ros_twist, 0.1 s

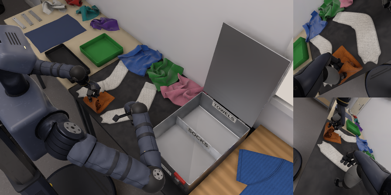R 422 -112 904, 1 0 -100, 36 93 0, 53, tips 15 13 124, 21 81 125, 4 81 125, -12 81 122, -27 82 109. L 360 143 871, -37 -1 -93, -93 -4 37, 3, tips 17 -40 124, 23 -58 126, 4 -57 125, -12 -53 122, -28 -53 109. Base. Camera -26 -738 2062, 41 46 -79, 73 -68 -1

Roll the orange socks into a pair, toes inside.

right_twist: {linear: {x: 0.000, y: 0.000, z: 0.000}, angular: {x: 0.00, y: 0.00, z: 0.00}}
right_gripper: {position: 0.053}
right_thumb: {thumb_x: 0.000, thumb_y: 0.000, thumb_z: 0.000}
right_index: {index_x: 0.000, index_y: 0.000, index_z: 0.000}
right_middle: {middle_x: 0.000, middle_y: 0.000, middle_z: 0.000}
right_ring: {ring_x: 0.000, ring_y: 0.000, ring_z: 0.000}
right_little: {little_x: 0.000, little_y: 0.000, little_z: 0.000}
left_twist: {linear: {x: 0.056, y: -0.001, z: -0.003}, angular: {x: -0.05, y: 0.53, z: 0.04}}
left_gripper: {position: 0.000}
left_thumb: {thumb_x: 0.000, thumb_y: 0.000, thumb_z: 0.000}
left_index: {index_x: 0.000, index_y: 0.000, index_z: 0.000}
left_middle: {middle_x: 0.000, middle_y: 0.000, middle_z: 0.000}
left_ring: {ring_x: 0.000, ring_y: 0.000, ring_z: 0.000}
left_little: {little_x: 0.000, little_y: 0.000, little_z: 0.000}
cmd_vel: {linear: {x: 0.000, y: 0.000}, angular: {z: 0.00}}
